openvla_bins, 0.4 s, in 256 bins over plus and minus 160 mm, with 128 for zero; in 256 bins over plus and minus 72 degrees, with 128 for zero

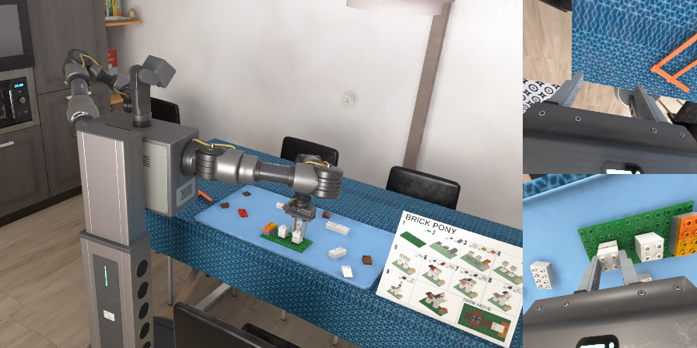R 144 226 1872, -7 91 41, -84 -27 48, 30. L -581 -116 2201, -7 91 41, 83 28 -48, 85. Base. Camera 1025, 7 -91 -41

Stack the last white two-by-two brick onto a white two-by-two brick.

128 134 131 128 128 128 47 128 128 128 128 128 128 197 128 128 128
